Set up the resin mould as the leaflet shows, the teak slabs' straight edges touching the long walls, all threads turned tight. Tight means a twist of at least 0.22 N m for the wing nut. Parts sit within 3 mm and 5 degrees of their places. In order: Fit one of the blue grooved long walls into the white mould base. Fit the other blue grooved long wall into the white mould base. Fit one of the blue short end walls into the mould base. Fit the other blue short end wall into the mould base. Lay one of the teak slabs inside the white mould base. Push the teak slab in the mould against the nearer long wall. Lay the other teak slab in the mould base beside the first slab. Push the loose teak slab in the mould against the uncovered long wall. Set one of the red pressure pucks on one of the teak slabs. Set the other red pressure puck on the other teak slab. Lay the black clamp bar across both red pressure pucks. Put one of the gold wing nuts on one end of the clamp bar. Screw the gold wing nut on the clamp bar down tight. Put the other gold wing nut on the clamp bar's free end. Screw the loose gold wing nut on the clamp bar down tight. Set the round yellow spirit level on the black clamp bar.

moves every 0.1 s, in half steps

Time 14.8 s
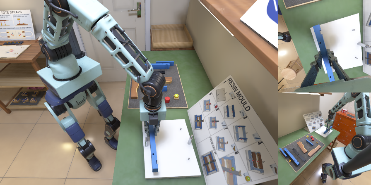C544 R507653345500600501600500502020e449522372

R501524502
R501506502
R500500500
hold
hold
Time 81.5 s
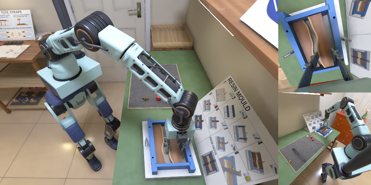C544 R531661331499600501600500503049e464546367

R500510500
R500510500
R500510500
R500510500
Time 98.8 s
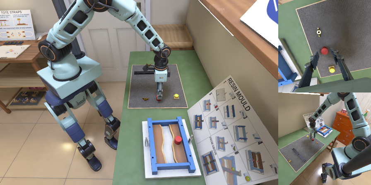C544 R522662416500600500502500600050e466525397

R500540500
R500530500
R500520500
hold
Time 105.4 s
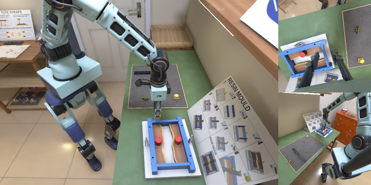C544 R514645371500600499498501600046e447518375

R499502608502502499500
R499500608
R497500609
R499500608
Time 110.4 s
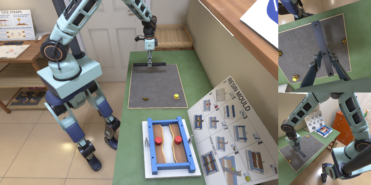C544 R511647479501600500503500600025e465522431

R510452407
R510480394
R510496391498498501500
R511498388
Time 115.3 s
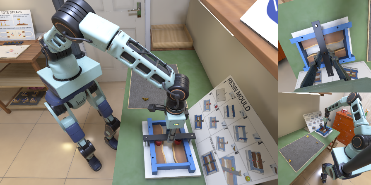C544 R526651340500600500497500600025e454536363

R498510501
R498510501
R501508502
hold
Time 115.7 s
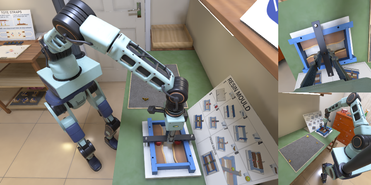C544 R526654340500600501497499600025e454537362

hold
R500500500500500500512
hold
hold
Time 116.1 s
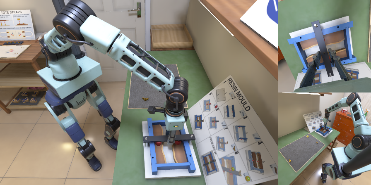C544 R526654340500600501497499600038e454537362

hold
R500496500
R498474501e493490499
R496454509e483474507
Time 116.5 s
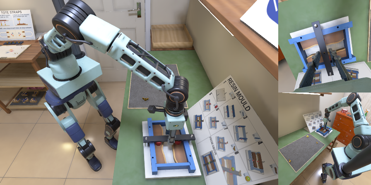C544 R526652340500600501497499600038e454536362

R485458543500504500500e482456521
R476474580500506500500e483444535
R470488602498506501500e485444543
R467496605500506500500e489452545
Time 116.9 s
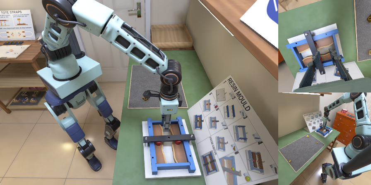C544 R521645354500600500501500600038e450525369

R466500608501506502500
R467500605501506502500
R467500605503506501500
R465500606503508501500
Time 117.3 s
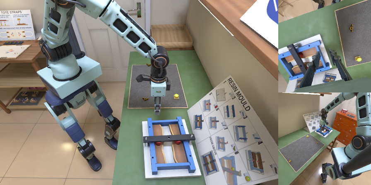C544 R514645378500600500506500600038e448516380

R465500606501508502500
R465500609501506502500
R466500608502506499500
R467506605502506499500
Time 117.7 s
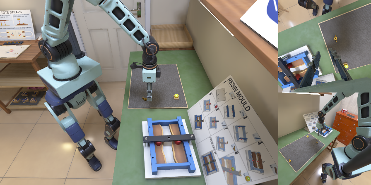C544 R506645400501600499511500599038e447510392

R471530592501506502500
R477554570501504502500
R489556538
R496544514
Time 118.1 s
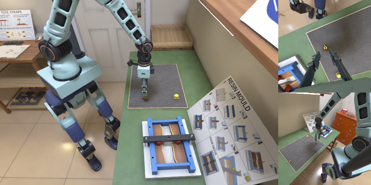C544 R501654416500600499514501599038e453512400

R499526503
R500510500
hold
hold
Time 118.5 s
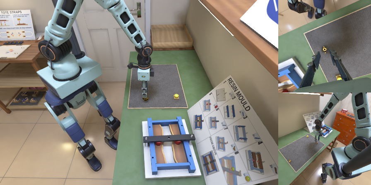C544 R501658416500600500514500599038e455514400

R500500500
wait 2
R502518499500506500500
R502538499500510500500
R502550499500508500500
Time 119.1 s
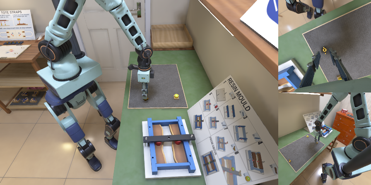C544 R501662416500600500518500598038e458516401

R502550499
R500538500
R500522500
R500510500
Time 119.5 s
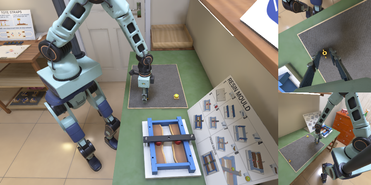C544 R501670416500600500519500598038e464521402

hold
R500502500500500500470
hold
hold
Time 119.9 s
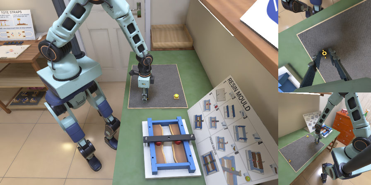C544 R501670416500600500519500598027e464521402

hold
hold
hold
hold
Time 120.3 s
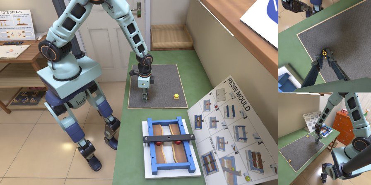C544 R501670416500600500519500598015e464522402

hold
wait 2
R500478500
R500452500e468472484
R499424498
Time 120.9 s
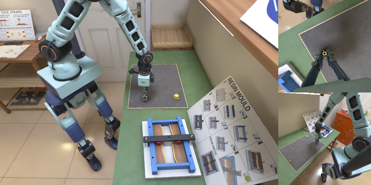C544 R501665416500600500519500598015e461518401

R500410491500496500500
R501414472501480502500
R499424448501464502500
R498450426501452502500
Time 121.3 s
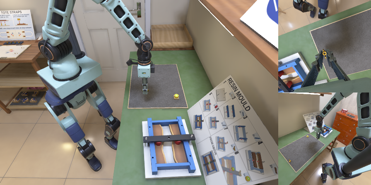C544 R501647410500600500506500600015e447509395

R497474412501444502500
R500492409498440501500
R500498409498438501500
R498500410498438501500
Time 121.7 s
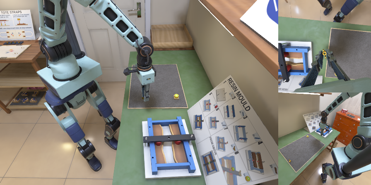C544 R501644391500600500462500593015e441510383

R499500407500440500500
R497502408500440500500
R498500410498440501500
R499500411497440499500
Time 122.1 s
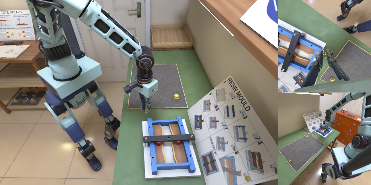C544 R501644374500600501430499571015e436515370

R498500410497438499500
R496500411500440500500e472534442
R498500410498440501500e472538442
R498502414498444501500
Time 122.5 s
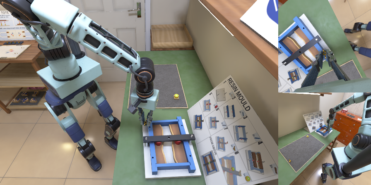C544 R500644352500600500404500527015e430522357

R498502423498448501500
R499506445499462498500
R499510469499478498500
R500508488
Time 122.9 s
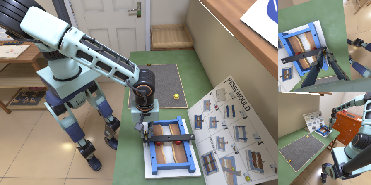C544 R500645339500600501400500498015e426528351

R501504497498498501500
R500502500
hold
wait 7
R500502500
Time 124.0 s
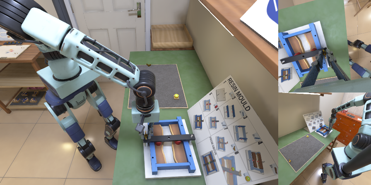C544 R500646339500600500400500498015e427528351

R503504501
R503508501502500499500
R502508499
R500510500
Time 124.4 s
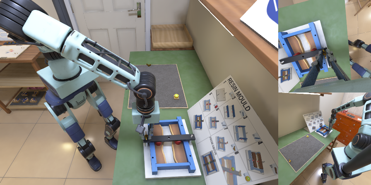C544 R501647339500600501400500498015e427529350

R500510500
R500510500
R500508500
R500510500
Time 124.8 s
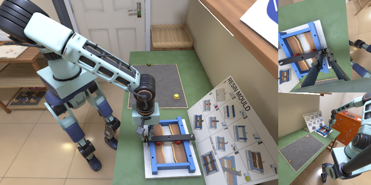C544 R501649339500600501400500498015e428530349

R500510500
R500500500
hold
hold
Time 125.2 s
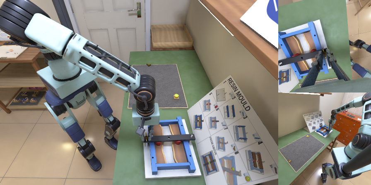C544 R501650339500600501400500498015e428530349

hold
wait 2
R500500500500546500500
R500500500500592500500
R500500500500608500500
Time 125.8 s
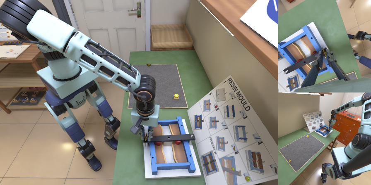C544 R501650339500600501405500530015e430528352

R501500502500610500500
R501500502499612498500
R501500502499610498500
R501500502500610500500
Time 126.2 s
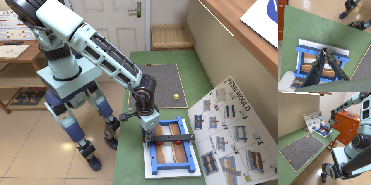C544 R501650339501600500459500591015e435524359

R501498502500608500500e519486526
R502498503501610497500
R502498503501610497500
R502498503500610500500
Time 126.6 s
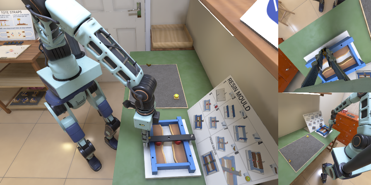C544 R501650339501600500529500596015e440521365

R502498503500610500500
R503498505501610497500
R505498504501610497500
R505498504502608499500
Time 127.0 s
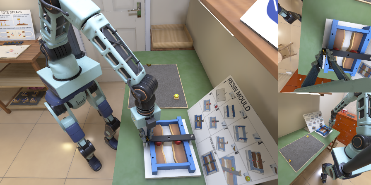C544 R500650339500600499590500543015e446519372

R505498504501610497500
R505498504501608497500
R506498503501610497500
R506498503501610497500e519502526
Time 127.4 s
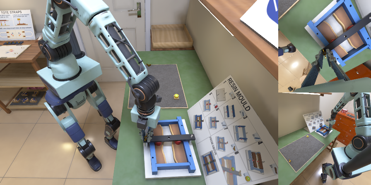C544 R500650339499600500588500453015e451519379

R506498503501610497500
R505498502499612498500
R505498502499604498500
R505498502499578498500
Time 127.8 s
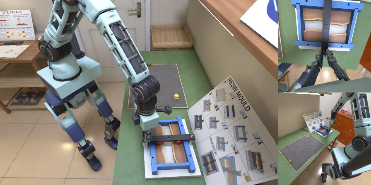C544 R500650339499600500526500403015e456520385

R505498502499542498537
R505498502499496498500
R505498502499454498500
R500500500500420500500
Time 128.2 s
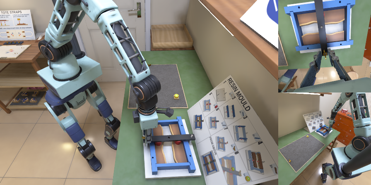C544 R501650339499600500524500403034e456520385

R500500500500400500500
R500500500498390501500e474496466
R498500501498390501500
R500500500501390502500
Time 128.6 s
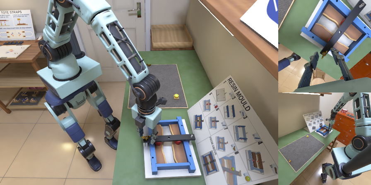C544 R501650339500600499585500448052e451519379

R500500500501388502500
R500502500500388500500
R498500501500390500500
R498500501501392502500
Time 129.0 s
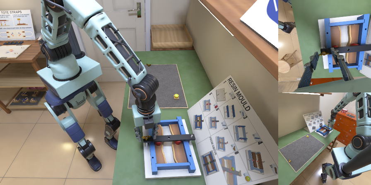C544 R501650339500600499598500519052e446519373

R498502501499392503500
R498502501500390500500
R498500501500390500460e471508464
R497500499500390500460
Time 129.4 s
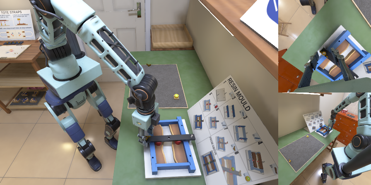C544 R501650340501600500544500590051e440521366

R499500498500398500460
R500500500501436502467
R500500500500478500500
hold
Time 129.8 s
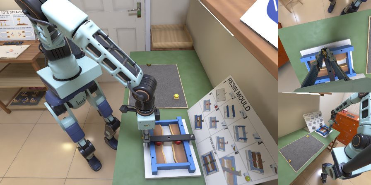C544 R501650339501600500496500600015e437522362

R502500503500500500500
hold
hold
R502500503500548500500
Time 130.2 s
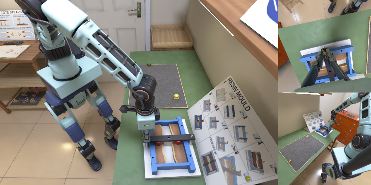C544 R501650339501600500495500600015e437522362

R502500503502594499500
R502500503502610499500
R503500505500610500500
R505500504500612500500
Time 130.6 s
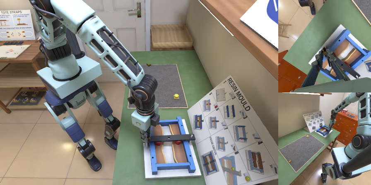C544 R500650339500600500564500577015e442520368

R505500504501612497500
R505500504501612497500e520496528
R505500504501614497500
R505500504501614497500
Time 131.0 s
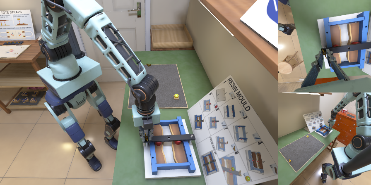C544 R500650339500600499599500514015e447519374

R506500503501612497500
R506500503502614499500
R505500502502614499500
R505500502499612498500
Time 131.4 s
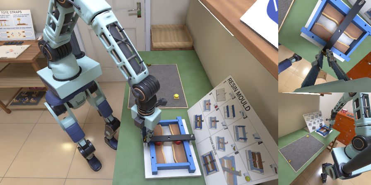C544 R501650339499600500571501429014e453520381

R504500500499610498492e520502528
R503500501499592498500
R503500501499564498538
R503498501500514500500
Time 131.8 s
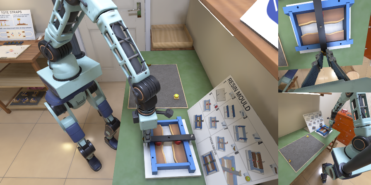C544 R501650339499600500511500401014e456520386

R503498501500462500500
R499500498498422501500
R497500499498398501500
R500500500500392500500
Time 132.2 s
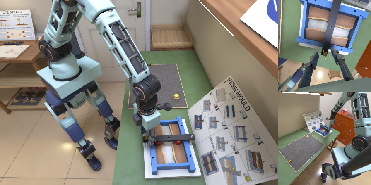C544 R501650339499600499558500419052e454519382

R500500500500392500500
R500500500500388500500
R501500502500390500500e473500464
R500500500499392503500
